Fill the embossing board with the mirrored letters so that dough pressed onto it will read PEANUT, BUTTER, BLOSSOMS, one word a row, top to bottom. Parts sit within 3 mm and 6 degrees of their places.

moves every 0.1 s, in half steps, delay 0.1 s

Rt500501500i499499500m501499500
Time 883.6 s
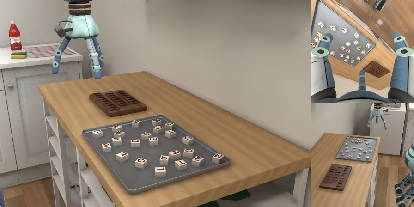C519 R452556490501600500442500581142t500418647i571541647m429541647e384467441

Ri496498501m504498501
Rt500514504i484491505m516491505
Rt500514504i483491505m517491505
Rt500513503i483490504m517490504
Rt500508501i483490502m517490502
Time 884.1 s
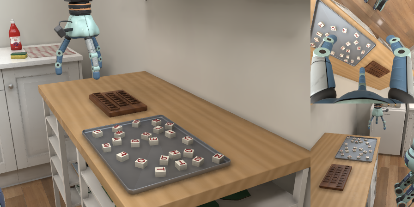C519 R452556490501600500442500581116t500431650i556533651m444533651e384467441

Rt500507501i483490501m517490501
Rt500507500i483490500m517490500
Rt500507500i484490499m516490499
Rt500507499i484491497m516491497
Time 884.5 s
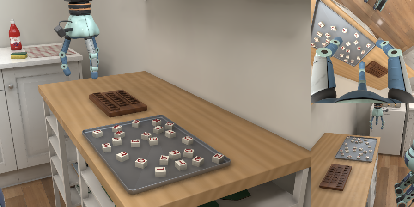C519 R452556490501600500442500581078t500441651i536521653m464521653e384467441

Rt500508498i484491496m516491496
Rt500509497i485492495m515492495
Rt500510497
Rt500509498
